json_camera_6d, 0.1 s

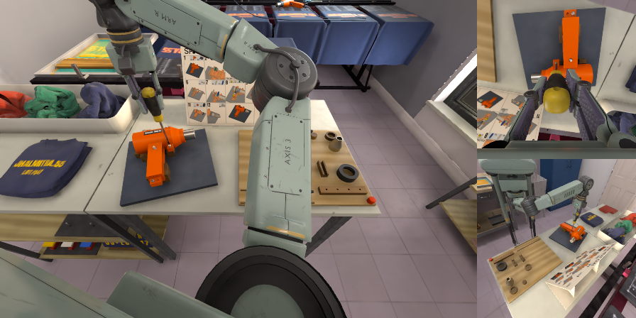R -236 -152 510, 0 66 75, -98 15 -13, 30. Base. Head 20 50. Camera 536, 0 -64 -77
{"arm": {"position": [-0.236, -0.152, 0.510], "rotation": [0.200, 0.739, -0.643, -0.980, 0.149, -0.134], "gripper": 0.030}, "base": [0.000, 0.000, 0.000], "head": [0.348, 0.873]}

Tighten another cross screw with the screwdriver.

{"arm": {"position": [-0.235, -0.151, 0.511], "rotation": [0.400, 0.690, -0.603, -0.916, 0.302, -0.263], "gripper": 0.022}, "base": [0.000, 0.000, 0.000], "head": [0.349, 0.873]}
